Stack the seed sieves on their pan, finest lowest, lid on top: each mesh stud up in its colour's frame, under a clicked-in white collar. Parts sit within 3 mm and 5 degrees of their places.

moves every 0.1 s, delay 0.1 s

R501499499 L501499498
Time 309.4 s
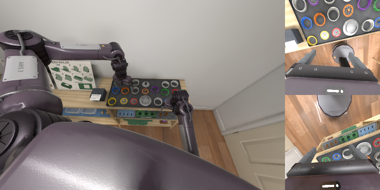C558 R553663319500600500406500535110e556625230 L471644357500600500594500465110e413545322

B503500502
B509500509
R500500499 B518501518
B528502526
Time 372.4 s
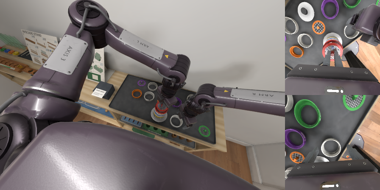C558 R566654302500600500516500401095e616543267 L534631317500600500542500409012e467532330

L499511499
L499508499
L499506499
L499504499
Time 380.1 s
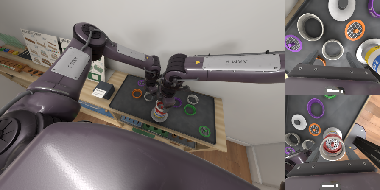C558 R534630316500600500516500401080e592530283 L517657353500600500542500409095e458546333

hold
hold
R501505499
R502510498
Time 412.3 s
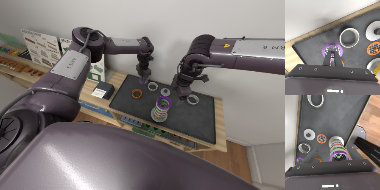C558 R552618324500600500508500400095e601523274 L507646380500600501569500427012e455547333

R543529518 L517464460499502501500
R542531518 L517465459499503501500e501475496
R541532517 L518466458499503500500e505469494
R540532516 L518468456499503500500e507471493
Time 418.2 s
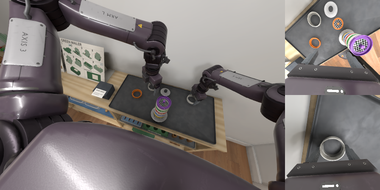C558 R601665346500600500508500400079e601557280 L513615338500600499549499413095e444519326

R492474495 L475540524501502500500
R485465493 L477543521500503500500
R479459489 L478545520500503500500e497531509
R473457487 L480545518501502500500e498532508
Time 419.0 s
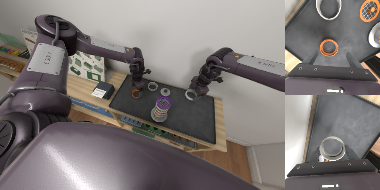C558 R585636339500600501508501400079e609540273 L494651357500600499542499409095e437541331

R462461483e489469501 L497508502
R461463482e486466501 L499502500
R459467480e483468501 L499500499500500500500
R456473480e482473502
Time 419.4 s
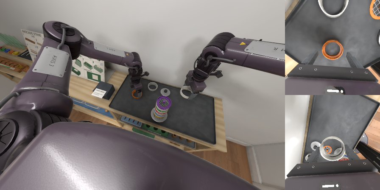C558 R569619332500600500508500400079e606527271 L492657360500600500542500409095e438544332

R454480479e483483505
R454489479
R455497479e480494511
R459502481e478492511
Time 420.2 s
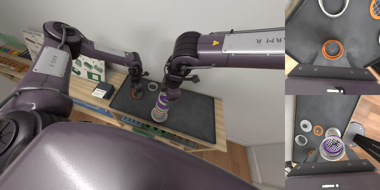C558 R535612317500600500508500400079e592516277 L493657360500600500542500409095e438544332

R500500498
hold
hold
hold
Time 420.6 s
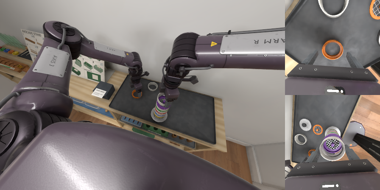C558 R533612317500600500508500400079e591516277 L492657360500600500542500409095e438544332

R501499499
R502499499 L501499499
R503500499 L502499498
hold
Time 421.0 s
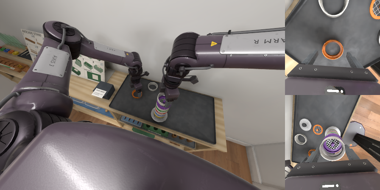C558 R534612317500600500508500400079e592516277 L492657360500600500542500409095e438544332

hold
hold
R500504498 L500507499e501512501
R500509497 L501515498e503521501
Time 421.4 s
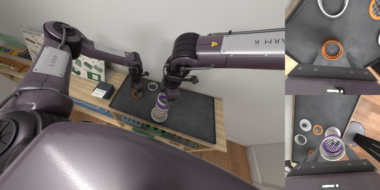C558 R534612317500600500508500400079e592516277 L493657360500600500542500409095e438544332

R500511497 L501517498
R501510498 L501514499
R501509498 L500509499
R501509498 L500505498
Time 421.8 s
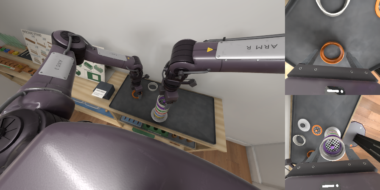C558 R534617316500600500508500400079e592519278 L493664359500600500542500409095e439551332

R501508498
R501510498
R501511498 L501500500
hold
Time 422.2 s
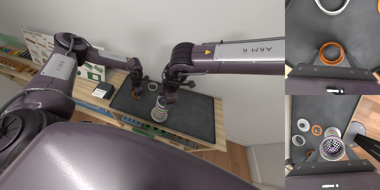C558 R534619317500600501508501400079e592520280 L493665360500600500542500409095e439552333

R501506498
R501502498
R501501498
hold
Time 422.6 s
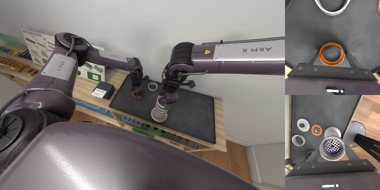C558 R534618317500600500508500400079e592520279 L493666360500600500542500409095e440552333

hold
hold
R501500498500500500516 L500499499500500500476
hold
R500499499
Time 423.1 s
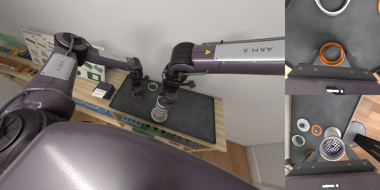C558 R534618316500600500508500400079e592520279 L493666359500600500542500409095e439552333

hold
R500498499
R501497498
R501496498
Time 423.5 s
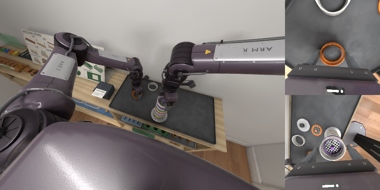C558 R534618316500600500508500400095e592520279 L493666359500600500542500409080e439552332

R501494499
R502488499 L500497498
R504483500500499500500 L501493498
R513484504500496500500 L503484496
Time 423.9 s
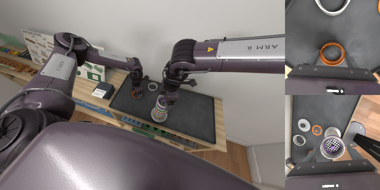C558 R534615316500600500508500400095e593518278 L493665359500600500542500409080e439552332

R523489509500493500500 L506475493
R530498512500490500500e509496491 L511466488
R534509514500489500500e508501494 L514459485
R534522514500489500500 L516454483e501476498
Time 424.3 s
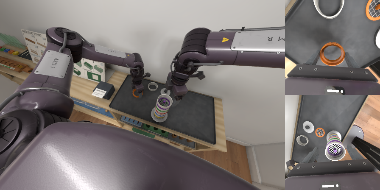C558 R543611320500600500518500402095e596515274 L496655357500600500542500409080e437547332

R533534514500489500500 L518451482e505475498
R530542513501490500500 L519451480e507477498
R528545512501491500500 L520452479e508479498
R526548510501492500500 L521453478e513474496
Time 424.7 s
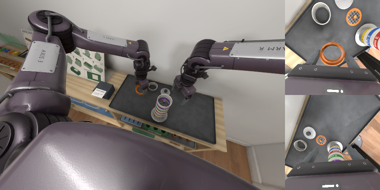C558 R557624327500600499534500406095e599521275 L503634349500600500542500409080e437536331

R523548509501492500500e505537510 L522454477e518463492
R521545508501493500500e508544508 L523458475e521463490
R519540507500494499500e504537507 L525464473e522468489
R513529505501496500500e498523506 L528473471e525475491
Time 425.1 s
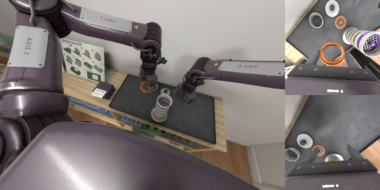C558 R568645332500600500545500411095e602536278 L513614339500600500542500409080e443522327

R507517503501497500500e497512504 L528482470e527485494
R503506501 L528491469e528494497
R500502499 L528497470
L525501474
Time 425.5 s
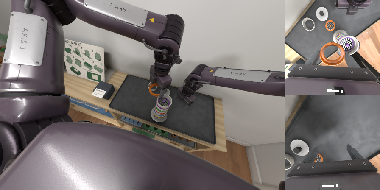C558 R571655334500600500549500413095e602542280 L525606327500600500542500409080e454514324

R500499499 L521503478
L513502485
L506501492
L501500497
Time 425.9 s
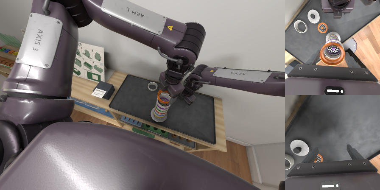C558 R571655334500600500549500413095e601542280 L534607318500600500542500409080e463515324

hold
L499499499
hold
hold
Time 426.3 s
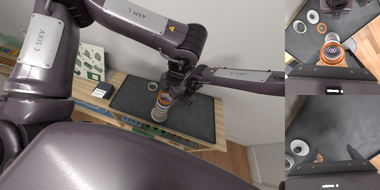C558 R572655334500600500549500413095e602542280 L535607317500600500542500409080e464515324

hold
R498499499 L498500499
hold
hold
R499500499
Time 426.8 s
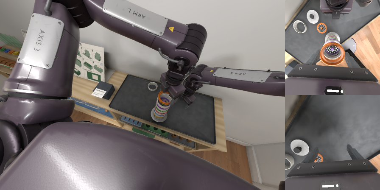C558 R571654334500600500549500413095e602542280 L535607317500600500542500409080e464515324

hold
hold
R499499499500500500460 L498505499
R499499499500500500460 L498510499
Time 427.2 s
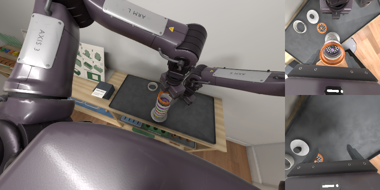C558 R571655334500600500549500413095e601542280 L535607317500600500542500409080e464515324

R499499499500500500460 L498511499
L499509499
R500499499500500500460 L499507499
R500499499500500500460 L499505499
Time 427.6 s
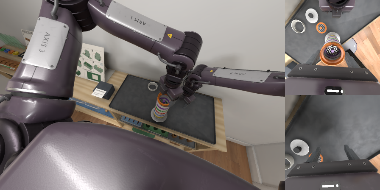C558 R571655334500600500549500413071e601542280 L534612317500600500542500409080e464517325

R499499499500500500468 L499504499
R499499499 L499503499e503500499
hold
L499502499
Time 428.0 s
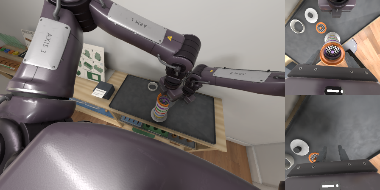C558 R571654334500600500549500413032e601542280 L534613317500600500542500409080e465518325

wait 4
L499501499500500500515
hold
L499500499
hold
L499499499
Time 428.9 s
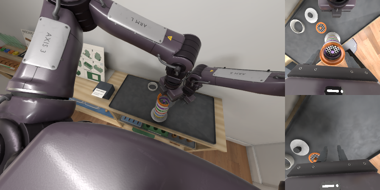C558 R571654334500600500549500413032e601542280 L534613317500600499542500409085e465517325

L499497499
L499496499
L499494499
L499489500
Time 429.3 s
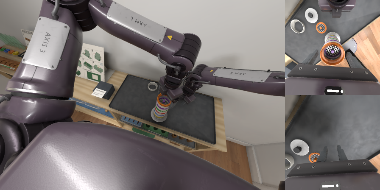C558 R571654334500600500549500413032e601542280 L534613317500600500542500409095e465517325

L498484504
L495484516
L492487528
L490492540
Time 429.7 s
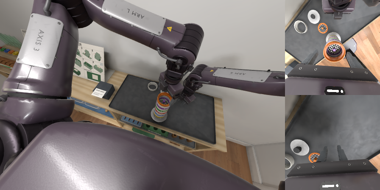C558 R571654334500600500549500413032e601542280 L533607320500600500542500409095e462515324

L488497547e493498500
L487505550
L487513549
L488525545
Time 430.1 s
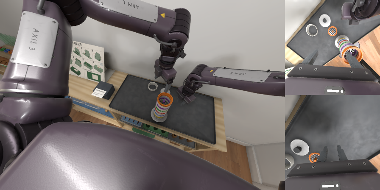C558 R571655334500600500549500413032e602542280 L529606340500600499542499409095e459514324

L489534540
L491540535
R498499499 L492543531
R490500502 L493545528
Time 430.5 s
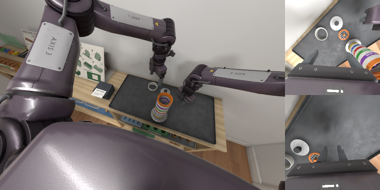C558 R571655334500600500549500413032e602542280 L524620359500600499542499409095e461523328

R479501506 L493546527e513538508
R470502510 L493547526e512544507
R465502512 L493547525
R463503512 L494543522e520542499
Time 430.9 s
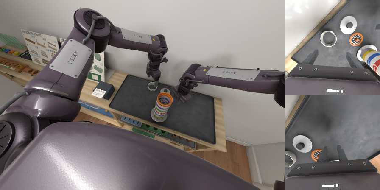C558 R563655337500600500549500413032e596544284 L521641372500600499542499409095e465539332

R464502512 L495535518e519537496
R467501510 L497521510e515526496
R472501508 L499508503e510514497
R482501505 L500503499e506508497
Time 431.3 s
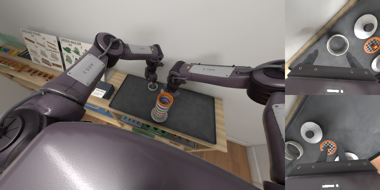C558 R548656342500600500549500413032e584547289 L519656380500600499542499409095e472553330

R491501502 Le505506497
R497499500
hold
hold
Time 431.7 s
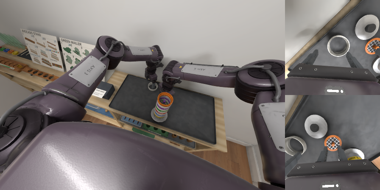C558 R542657344500600500549500413032e579548291 L519657380500600500542500409095e472554330

hold
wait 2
L499498498
R501499499 L499498497
hold
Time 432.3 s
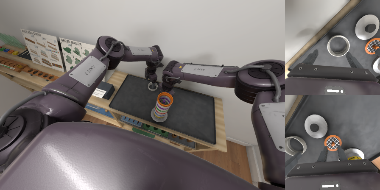C558 R542657344500600500549500413032e580548291 L519657380500600499542500409095e472554331

hold
hold
R501508498
R501515498
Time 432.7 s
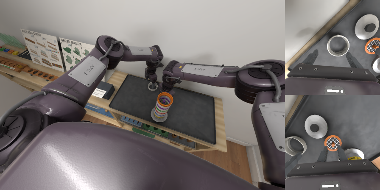C558 R543657344500600500549500413032e580548291 L519657380500600499542500409095e472554331

R501517498
R501514498
R501509499
R500505499
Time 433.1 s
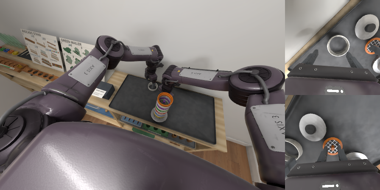C558 R543664344500600500549500413032e578553291 L519657380500600499542500409095e472554331

R500502499
hold
hold
R500499498500500500476
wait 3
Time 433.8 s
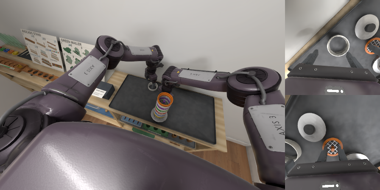C558 R543665344500600500549500413032e578554291 L519657380500600499542500409095e472554331

hold
hold
R500497499
R500486499
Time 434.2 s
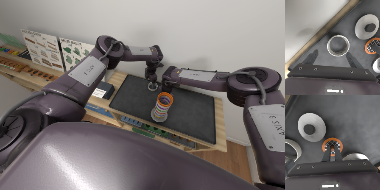C558 R543665344500600500549500413012e578554291 L519657380500600499542500409095e472554331

R500473498500500500496
R501459498e507474498
R501449498e507467496
R500444499
